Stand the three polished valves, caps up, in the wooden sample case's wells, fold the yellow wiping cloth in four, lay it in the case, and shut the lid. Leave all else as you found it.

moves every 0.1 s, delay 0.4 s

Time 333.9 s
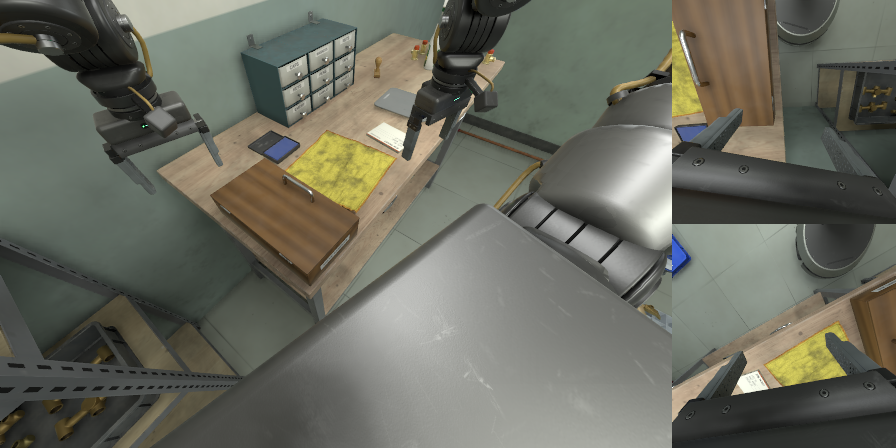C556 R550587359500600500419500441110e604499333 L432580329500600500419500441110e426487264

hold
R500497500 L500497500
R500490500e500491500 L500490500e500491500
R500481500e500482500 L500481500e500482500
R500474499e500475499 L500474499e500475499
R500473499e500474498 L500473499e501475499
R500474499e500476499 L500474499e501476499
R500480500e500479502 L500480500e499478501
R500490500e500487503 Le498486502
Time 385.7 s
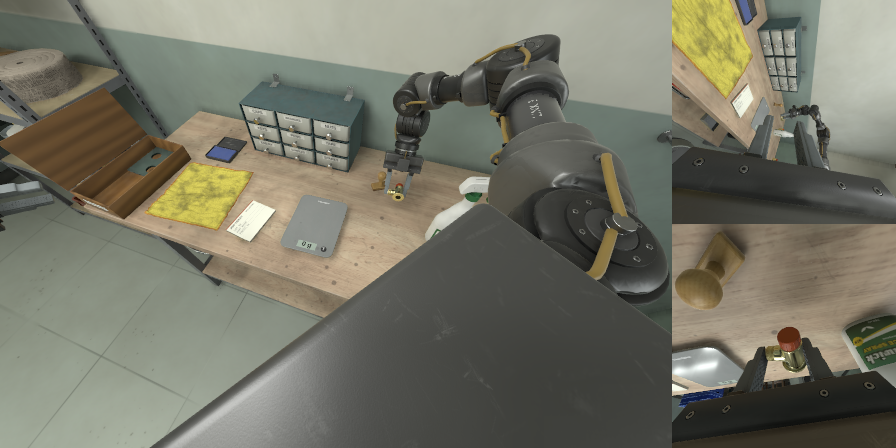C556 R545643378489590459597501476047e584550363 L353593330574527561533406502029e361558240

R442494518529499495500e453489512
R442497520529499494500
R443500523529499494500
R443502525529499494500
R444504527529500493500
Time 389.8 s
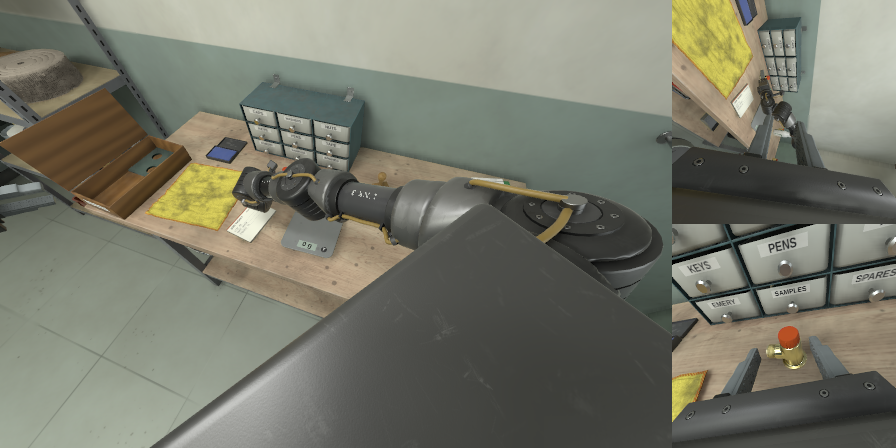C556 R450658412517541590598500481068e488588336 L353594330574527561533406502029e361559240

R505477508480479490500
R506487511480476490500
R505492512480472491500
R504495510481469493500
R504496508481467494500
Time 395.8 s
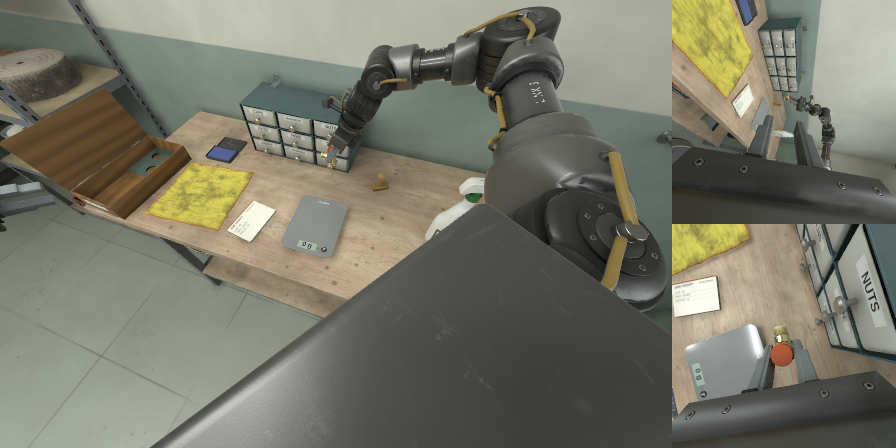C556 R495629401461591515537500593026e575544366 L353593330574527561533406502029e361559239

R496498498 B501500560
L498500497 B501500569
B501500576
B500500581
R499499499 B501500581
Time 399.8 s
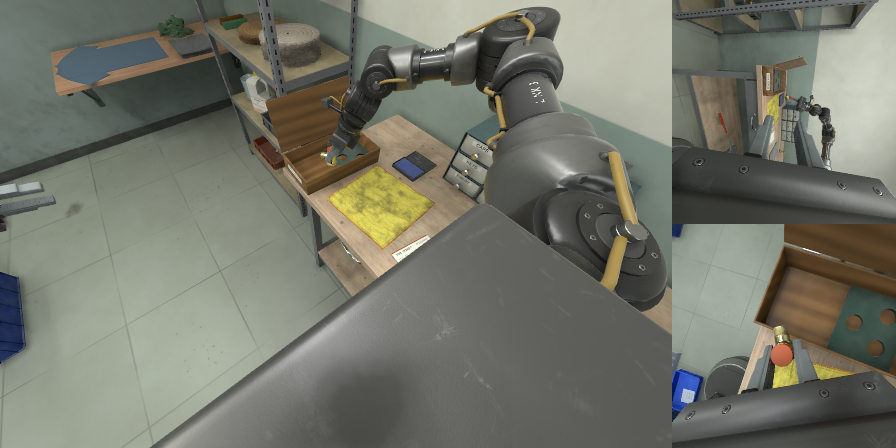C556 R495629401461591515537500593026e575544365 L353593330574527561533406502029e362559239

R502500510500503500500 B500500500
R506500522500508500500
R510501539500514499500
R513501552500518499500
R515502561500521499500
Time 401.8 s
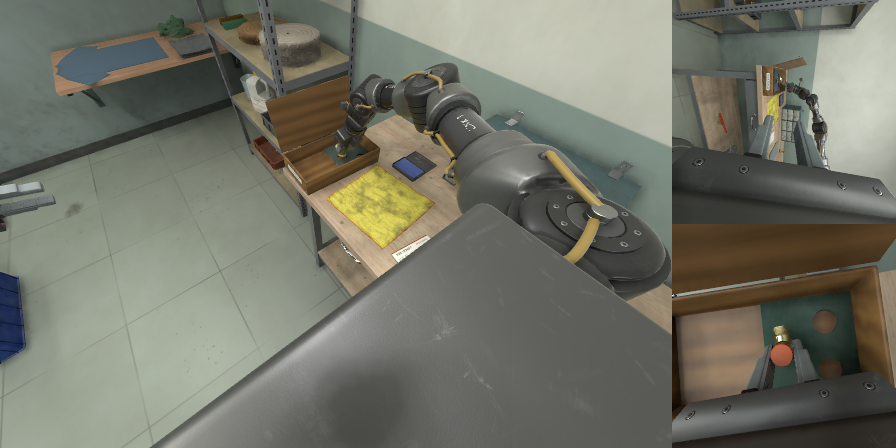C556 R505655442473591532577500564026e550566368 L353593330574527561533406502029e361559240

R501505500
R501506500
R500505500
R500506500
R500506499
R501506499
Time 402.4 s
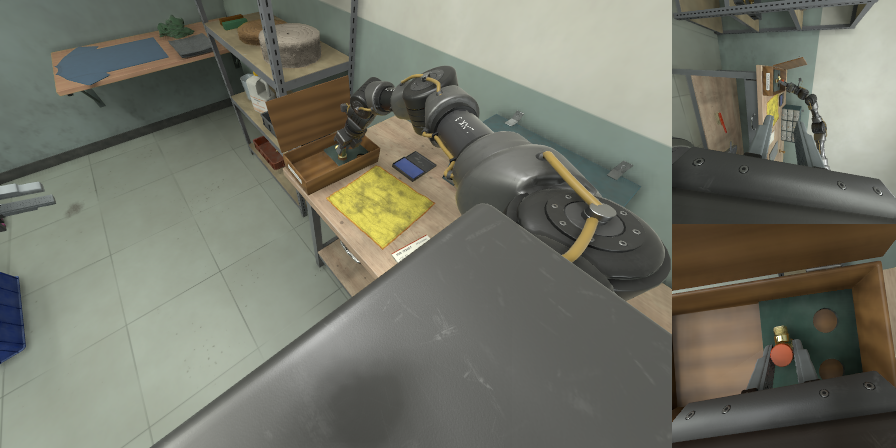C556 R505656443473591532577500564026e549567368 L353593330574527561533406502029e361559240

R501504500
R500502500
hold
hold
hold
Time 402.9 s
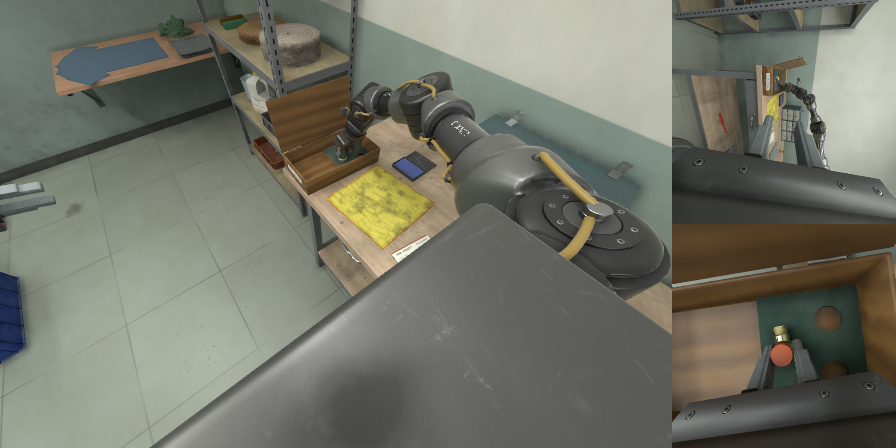C556 R506659442473591532577500564026e548569368 L353593330574527561533406502029e361559240

R500500500500500500513 L510503501500500503520
R500498500 L522507503501501506500
R500488499500498500500 L539512505502502511500
R500474499500495500500 L551516506502502514500
R500455499499492499500 L561518506502502517500
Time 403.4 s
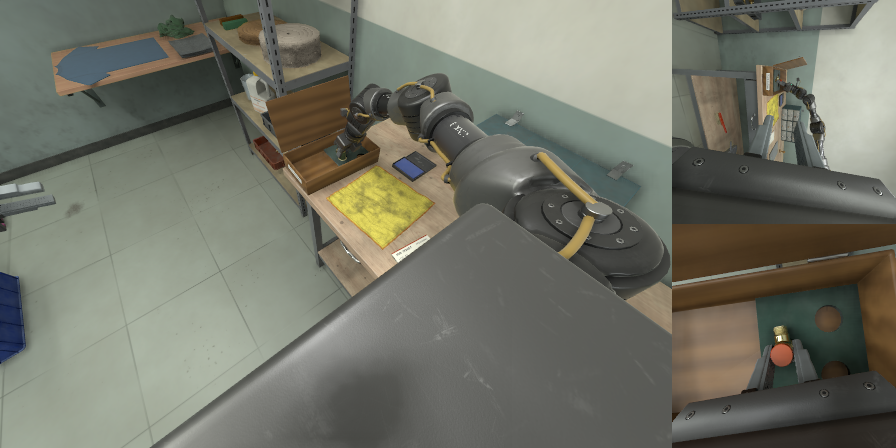C556 R505660443473591532577500564026e548569368 L353593330574527562533406502029e361558239

R500441498499489499512 L566520507502502519500
R497431495499488499500 L567521508502503519500
R495428491499486499500 L566521508502504519500
R490427485499484499500e509447497 L566521508502504519500
R487427480499481499500e505448495 L567522508501505519500
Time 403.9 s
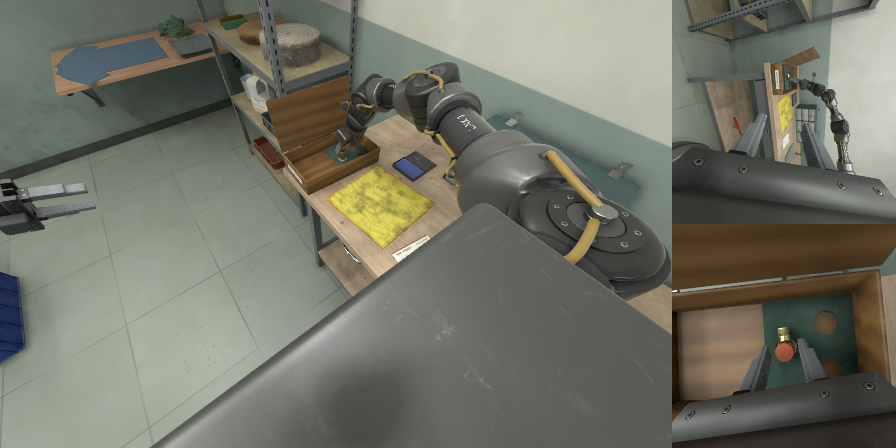C556 R505648442471591530572500570046e552559369 L375600333569541560552415498049e356554228

R485429477499476499500 L566522507501505518500
R484428477499470500500 L567520508501506518500
R485431477499468501500e484462492 L567522508500506518500
R486436479499470502500e480466491 L566521508499506519500
R489450483500476502500e480474492 L565521508499506518500e539487555
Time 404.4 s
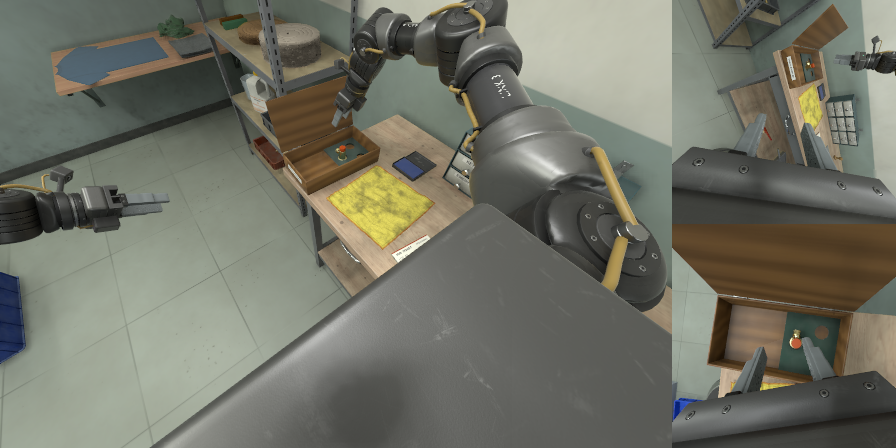C556 R502614436466592521551499586051e557535368 L407611337557559557576435492049e360551237

R492464489500483502500e481482494 L566520508499507518500
R496480494500491501500 L567520508498508518500
L566520508498508518500
L565520507497508517500
R500501500 L565520507497508517500
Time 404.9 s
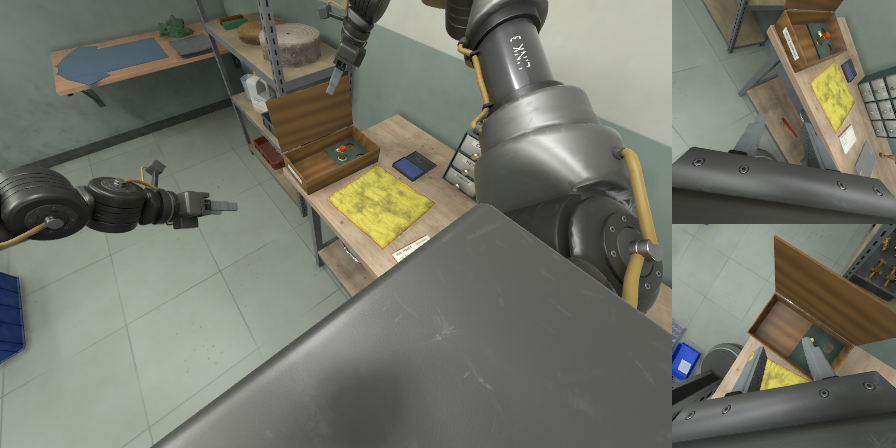C556 R496584427458591503508500600051e550520364 L439621341542574552590461483049e376546262

L562519506497508516500
L556517506498508515500
L543513504498506511500
L531508503499504508500e542508511
L515504501e519511505
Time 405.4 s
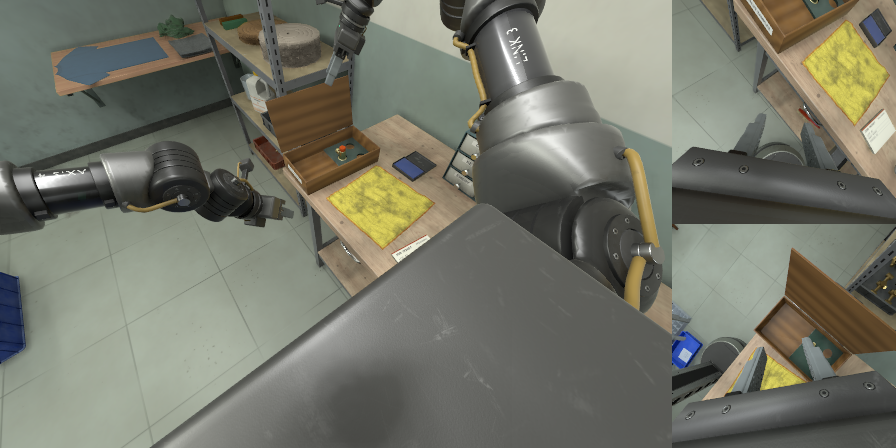C556 R494581426458591501502500600051e548519363 L471631345525587543595487471049e410544285

L505501500500501502500e507508502
Le500503500
hold
hold
B499500500
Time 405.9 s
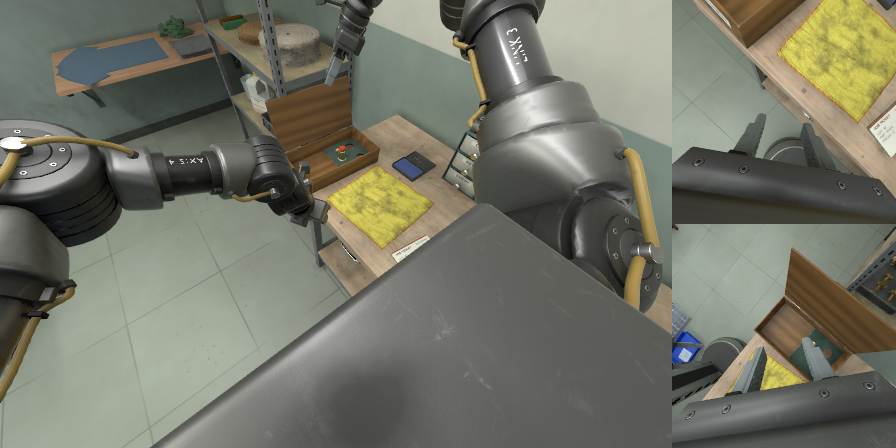C556 R494581426458591501503500600051e547519363 L487636347515591540593500464049e428547290

B494500500
B488500500
B481500500
B474500501
B467500501
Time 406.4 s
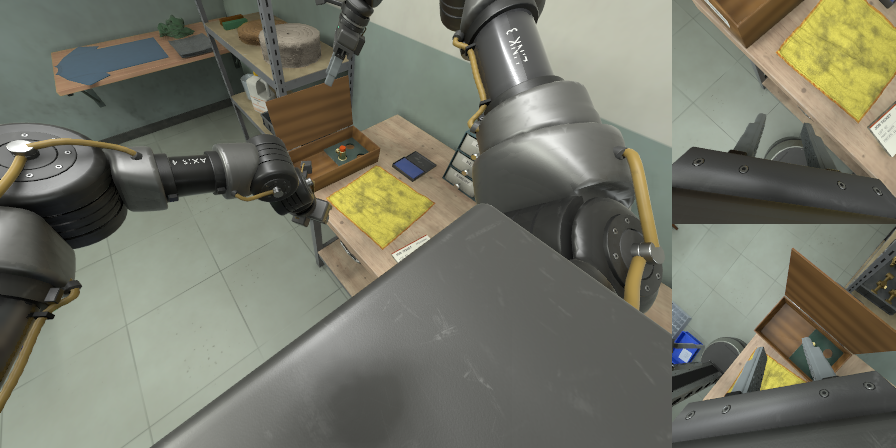C556 R494581426458591501503500600051e548519363 L487636347515591539593500464049e429547290

B461500501
B456500501
B450500501
B444500501
B441500500
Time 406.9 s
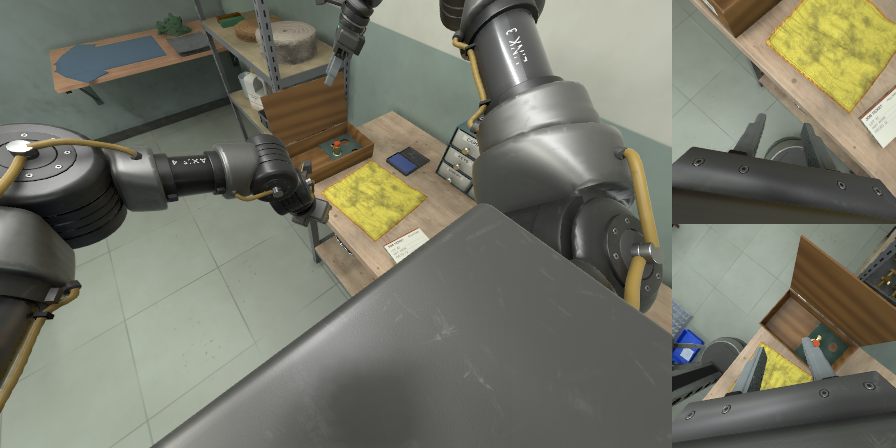C556 R494581425458591501503500600051e549519361 L487636347515591539593500464049e430547288

L501499498 B436500500
B433500500
B429500501
B427500500
B424500500
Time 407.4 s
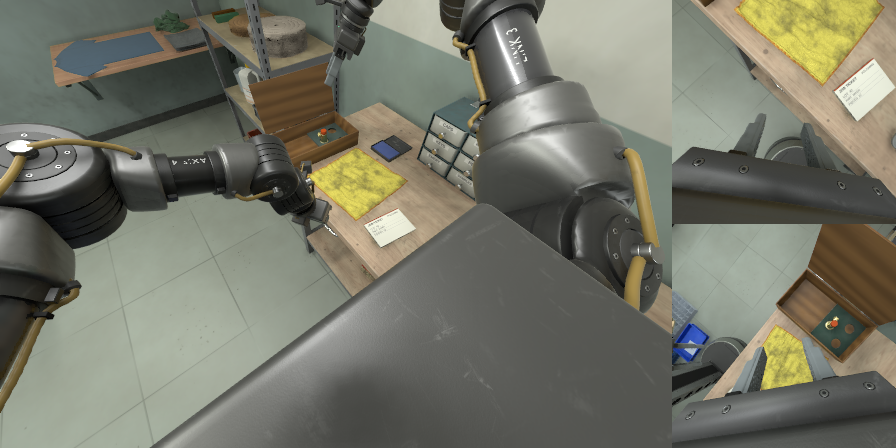C556 R494581425458591501503500600051e550519360 L487636347515591539593500464049e430547287

B423500500
B423500500
B422500500
B423500500
B423500501
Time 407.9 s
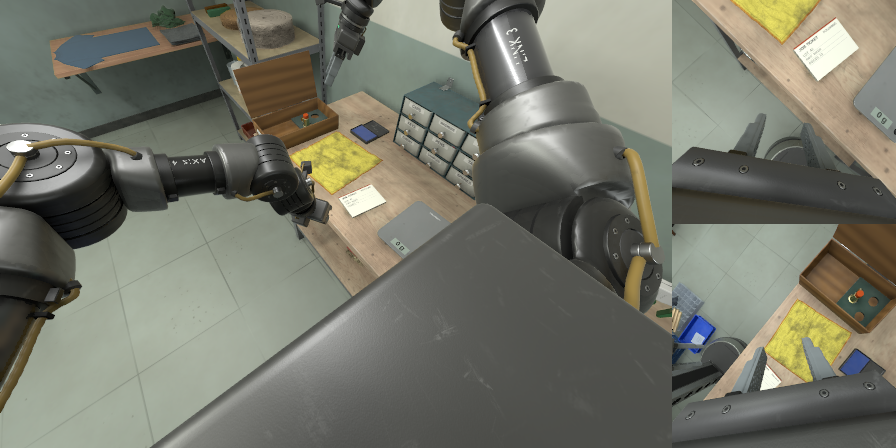C556 R494581426458591501503500600051e550519360 L487636347515591539593500464049e431547287

B425500501
B428500500
B430500500
B434500500
B438500500
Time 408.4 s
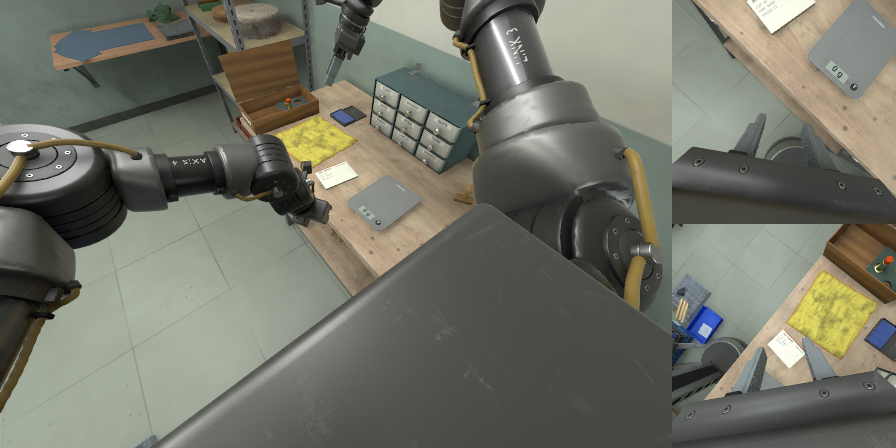C556 R494581426458591501503500600051e550519360 L487636347515591540593500464049e430547287

B442500500
B447500500
B452500500
B457500500
B464500500
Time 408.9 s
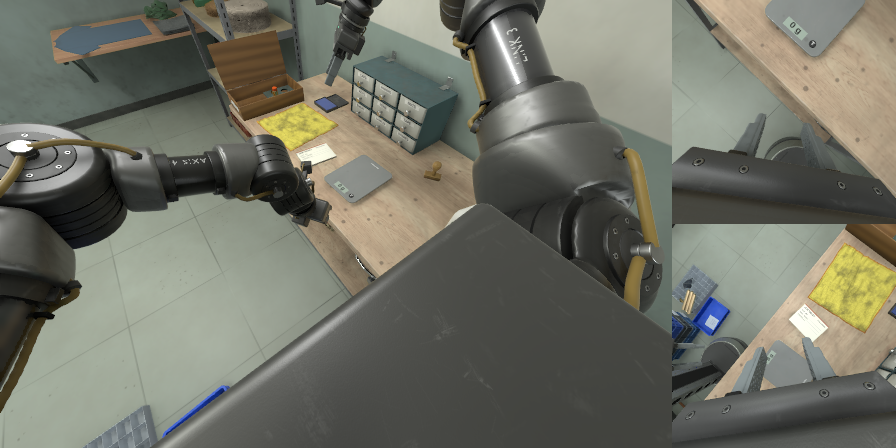C556 R494581426458591501503500600051e549519361 L487636347515591540593500464049e430547288

B470500500
B476500500
B483500500
B490500500
B495500498
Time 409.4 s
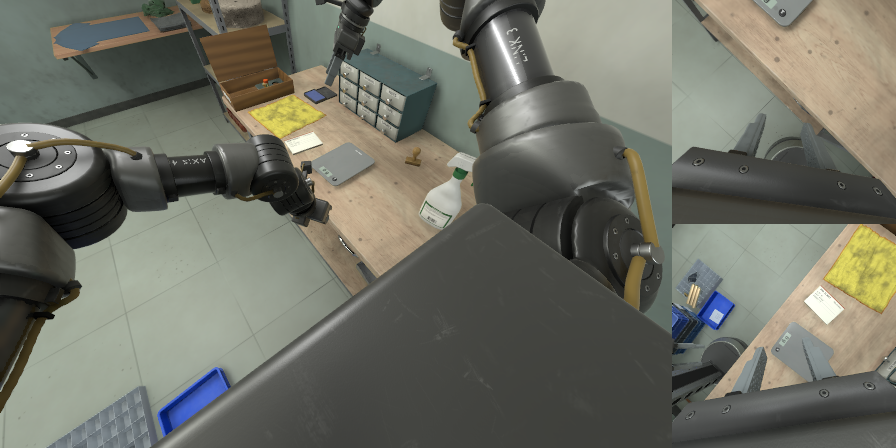C556 R494581426458591501503500600051e548519363 L487636347515591540593500464049e429547290

B494500490
B487500476
R503499499 L502500499 B477501460
R508497496 L506498497 B469501446
B462502436
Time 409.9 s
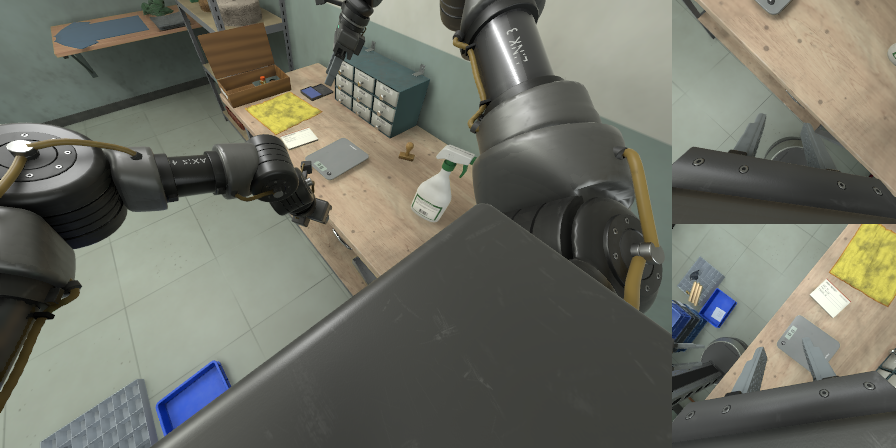C556 R494581426458591501503500600051e549519363 L487636347515591540593500464049e429547291

R507496495 L506497496 B457502428
R502497497 B454503423
B454503422
B456503426
B459502432
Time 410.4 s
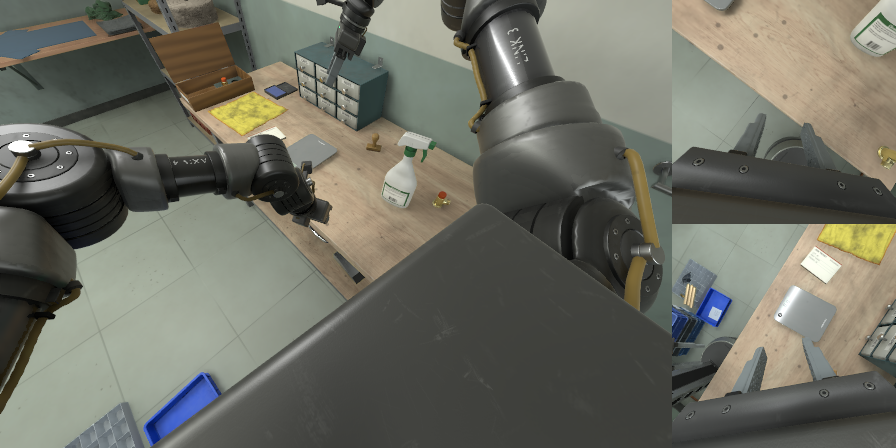C556 R495582425458591501503500600051e553519360 L487636347515591539593500464049e431547290

B464502440
B471501450
R496500500 L497500500 B478501463
B487500480
R493502502 L495501501
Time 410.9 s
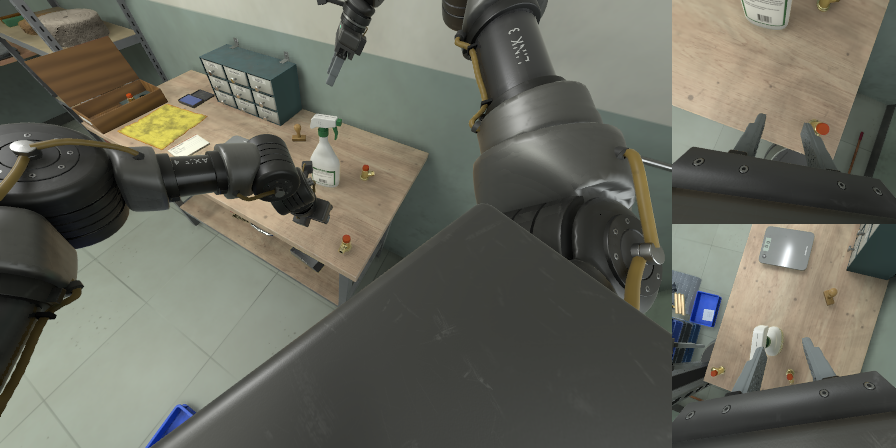C556 R495581426457590501503500600051e552519361 L487636347515591539593500464049e430547291

R493502502 L495501501
hold
hold
hold
L502499498500500500500
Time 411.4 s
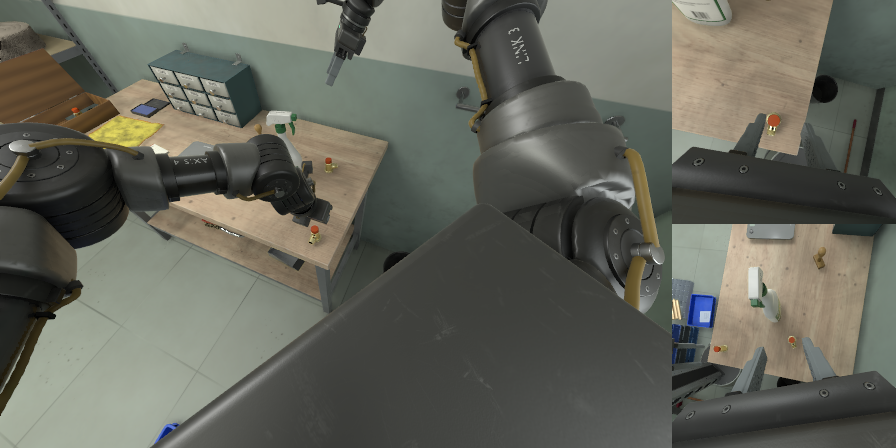C556 R494581426457590501502500600051e547519364 L487636347515591540593501464049e427547291

hold
hold
hold
R499512500 L498512502
R500526499500499500500 L498524503
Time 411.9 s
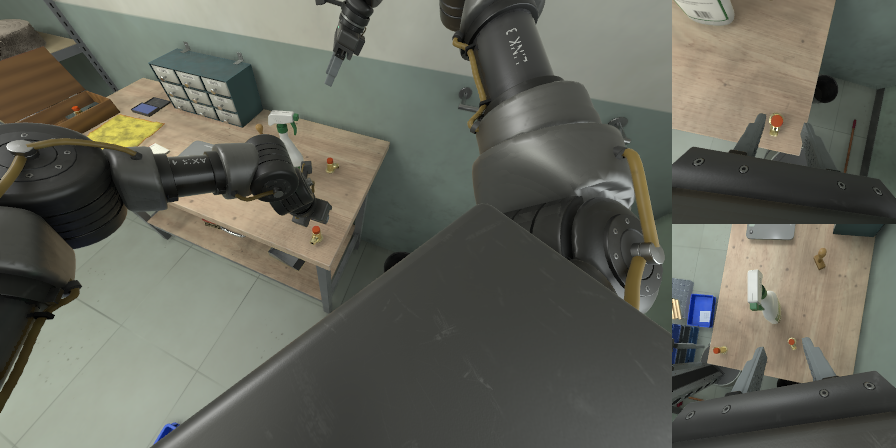C556 R494581426458591501503500600051e547519364 L487636347515591539593500464049e427547291

R500547499500497500500e506513505 L498532504500499500500e501529500
R499560501500496500500e507534510 L498530505e499532499
R498572500500496500500 L498520503
R498576500500497500500
R498577500500496500500
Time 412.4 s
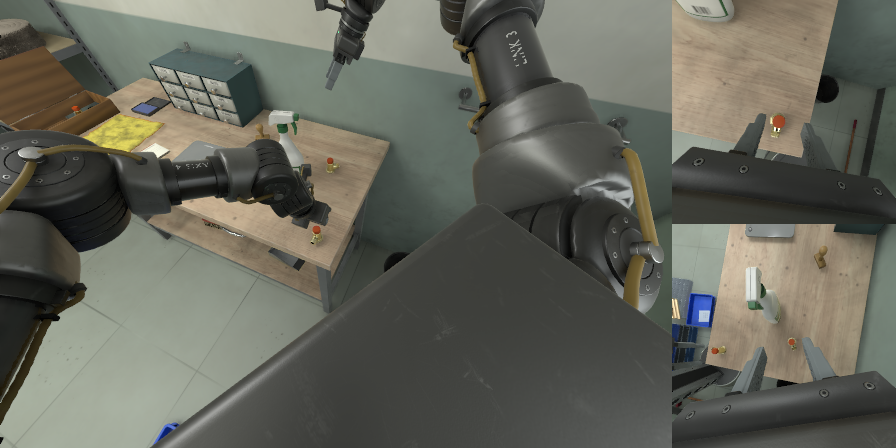C556 R494587426458591501502500600051e550523365 L486642348515591539593500464049e428553291

R498575499500496500500
R498571499
R498564500501498501500
R499551500 L499500500
R500536500
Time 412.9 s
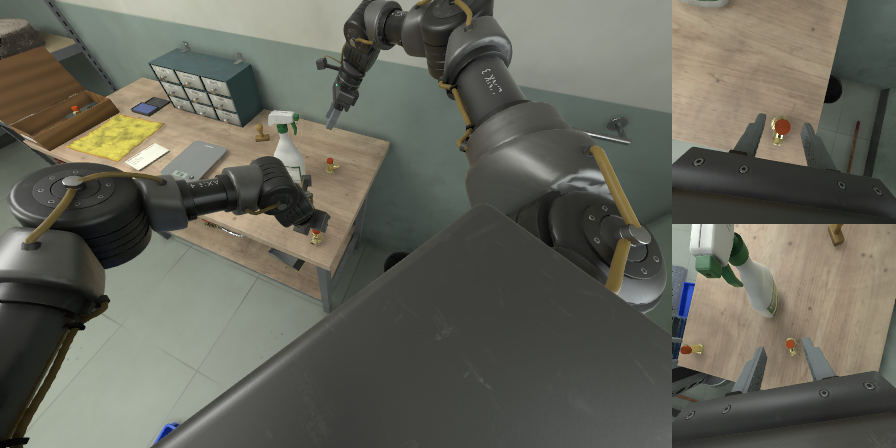C556 R493622425458591497495501600051e548545369 L486648348515591539594500465049e428559290

R500519500
hold
hold
hold
hold
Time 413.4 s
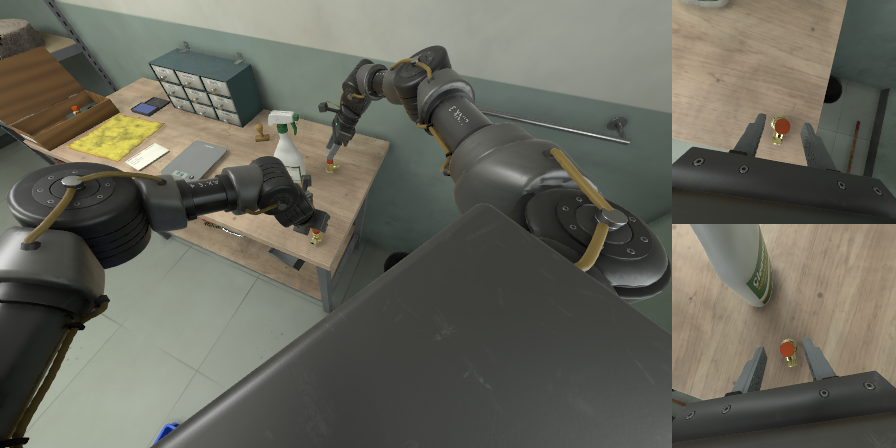C556 R493648425458591497492500600051e543561368 L486648348515591539594500465049e428559290

hold
hold
R499508500 L500508500
R499516500500500499500 L500517500e500518498
R499525500 L500525500e501528497
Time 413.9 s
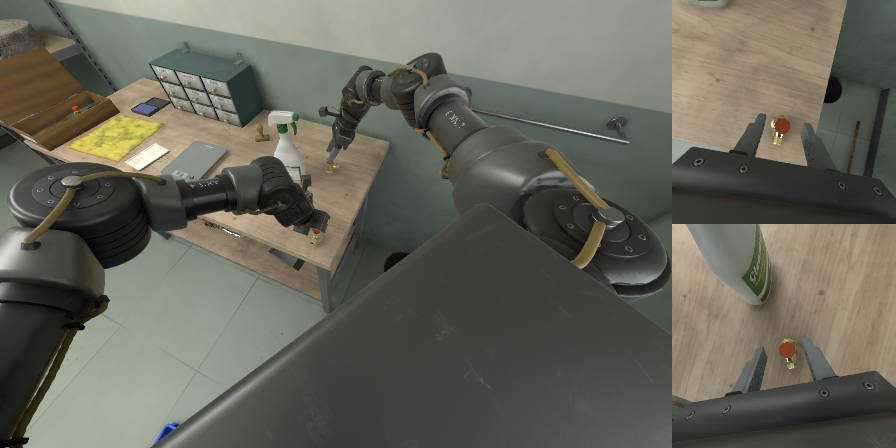C556 R493649426458591497493500600051e543561368 L486648348515591539594500465049e428559290

R499526501500500500492 L500527500500500500492e501528496
R500524500 L500524500
R500517500 L500518500
R500509500 L500509500
R500503499
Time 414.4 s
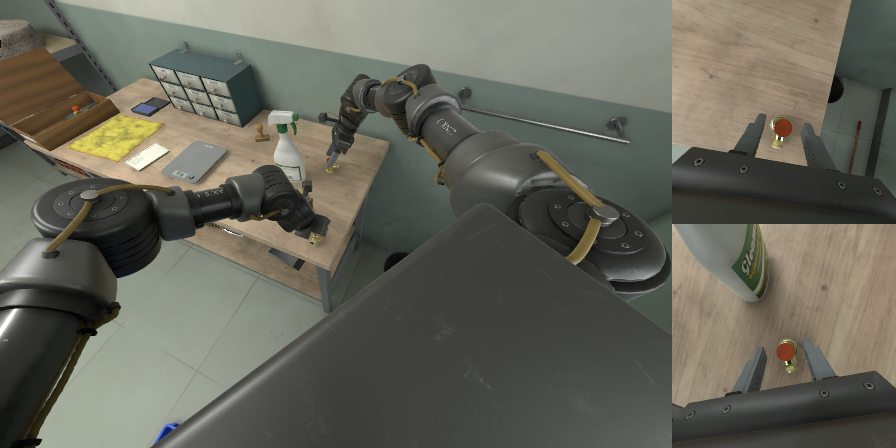C556 R493656426458591497493500600051e538568367 L486656349515591539594500465049e429567289

hold
R500499500500500500460 L500499500500500500460
R500500500500500500460 L500500500500500500460
R500501500500500500472 L500500500500500500473e499505499
hold
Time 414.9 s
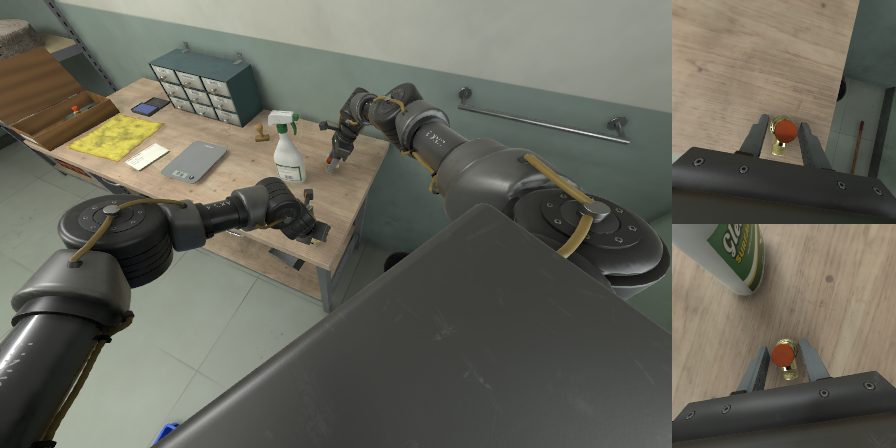C556 R493661426458591497493500600043e536573366 L486661349515591539594500465041e430571289

hold
hold
hold
hold
hold
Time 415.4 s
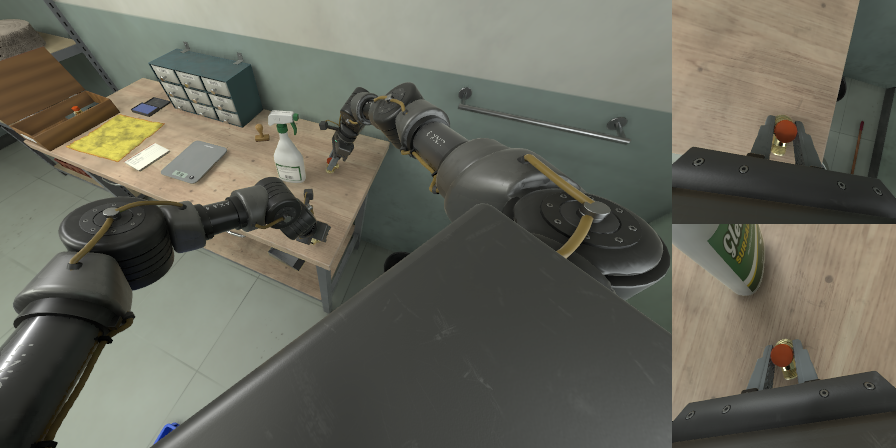C556 R493661426458591497493500600025e536573366 L486661349515591539594500465025e429572289

hold
hold
L500501500
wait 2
R500490500 L500492500
R500476500500501500500 L500482500
R499455501500503500500 L500466501
R500442499500504499500 L500455499
R500430495500504500500 L500444499
R500427490500505500500 L500440498
R500428482499505500500 L500443499
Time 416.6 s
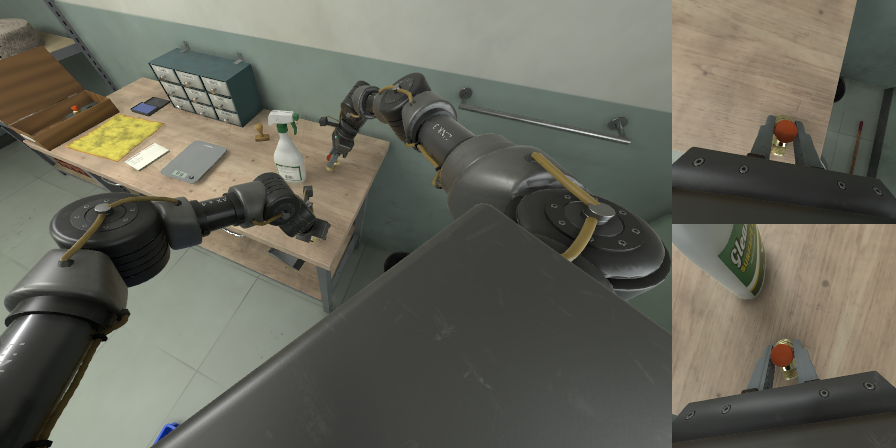C556 R493654426458591497494500600025e541565367 L486655348515591539594500465025e428568288

R501431475499505500500 L501450499
R501432471499506500500 L500461500
R501433468500508500500 L500472500
R500433467499510500500 L500485499
R500435468499511500500
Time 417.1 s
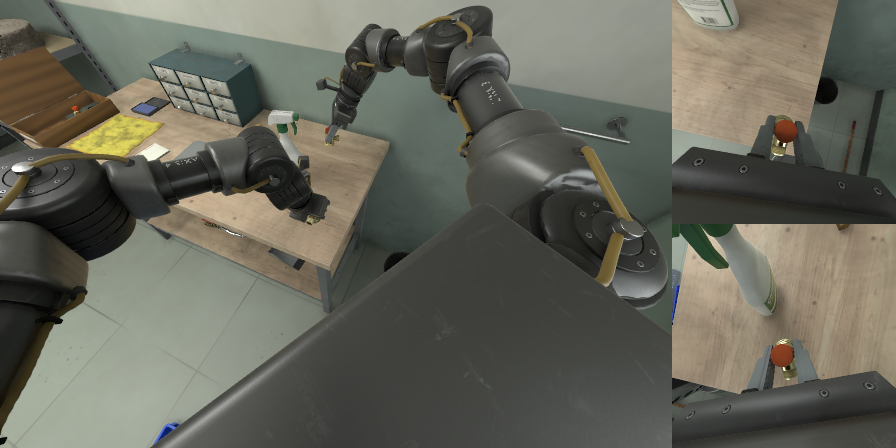C556 R493620421458591501503500600025e557541368 L486629349515591539593500465025e425551290

R499437470499511500500
R499442472500510500500 L499500500
R500455478500508500500
R500469484499506500500
R500484492
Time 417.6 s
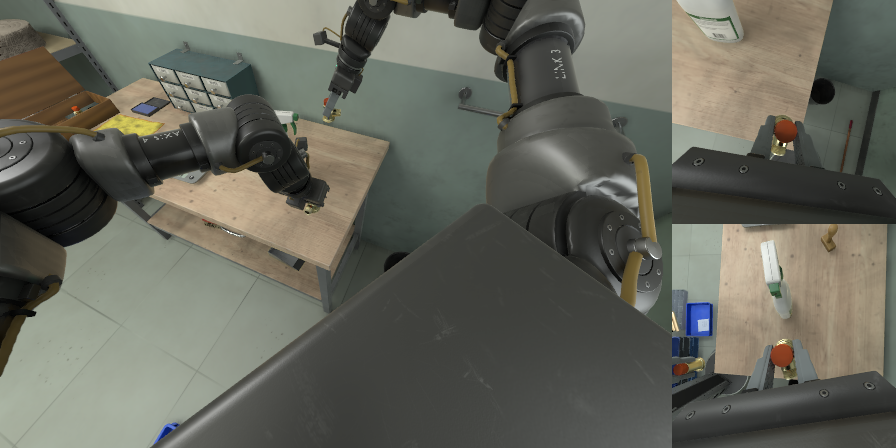C556 R493589406459591508518500598025e572525363 L486622349515591539594500465025e425546290

R499493497
hold
hold
hold
hold
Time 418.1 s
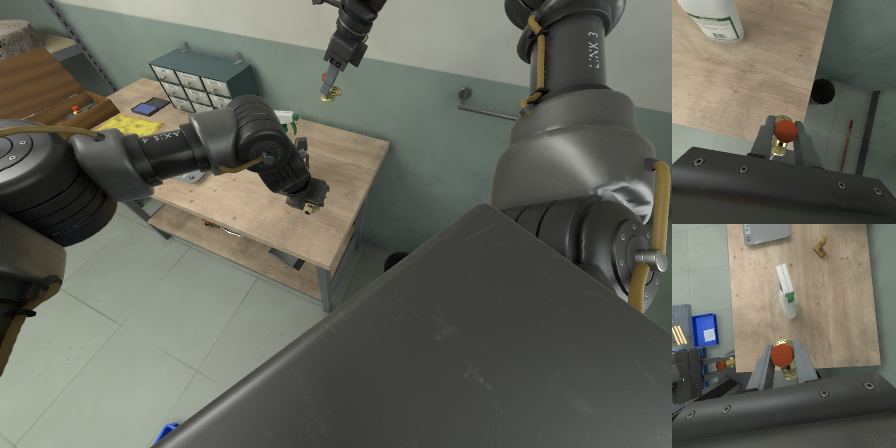C556 R494575399460591511527500596025e574519360 L486622349515591539594500465025e425546290

hold
R499499499 L500499499
L500499499
hold
hold
hold
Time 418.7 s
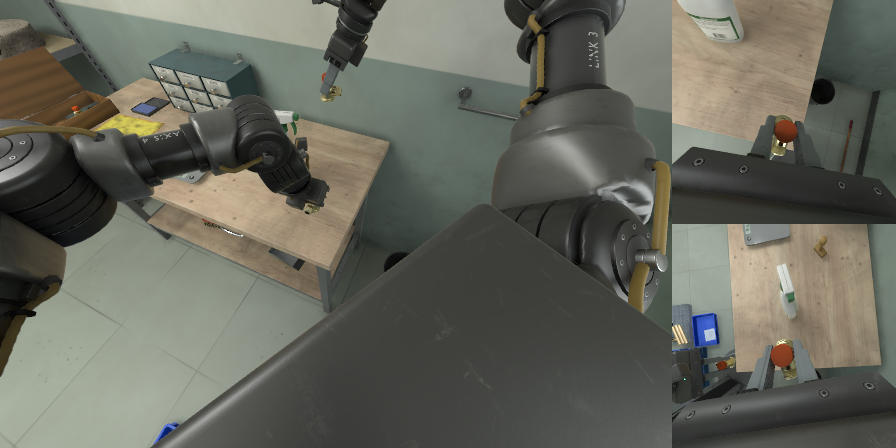C556 R494575399460591511527500596025e574519360 L486622349515591539594500465025e425546290

B504500507
B511500519
R498500500 L498500500 B520501535
B527501549
R492502502 B534502561
L494501501 B540503570
